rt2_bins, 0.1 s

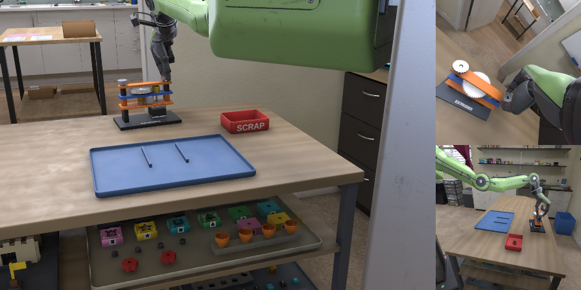R 647 -498 988, -19 -7 -98, 80 -60 -11, 10, tips 15 30 124, 16 66 125, 6 44 66, -10 41 59. Base. Camera -135 445 1245, 51 -78 -36, -84 -54 -1

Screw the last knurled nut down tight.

0 127 128 128 139 115 93 255 128 128 128 128 128 128 128 128 127 128 128 128 128 128 128
